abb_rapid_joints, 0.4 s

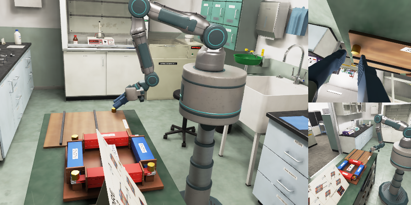R joints -9 67 132 -5 -69 -2, 520 98 935, 74 20 -64, -26 97 0, 37. Torso joints 415. Base. Camera 172 1477 1492, 9 -93 -35, -99 -12 6
MoveAbsJ [-9.0,67.0,131.7,-4.9,-68.8,-1.8], vmax, fine, tool0;
g_MoveTo 36.7;
Set_torso [415.0];
Set_base [0.0,0.0,0.0];

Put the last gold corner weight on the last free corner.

MoveAbsJ [-8.9,69.2,127.4,-5.1,-66.6,-1.7], vmax, fine, tool0;
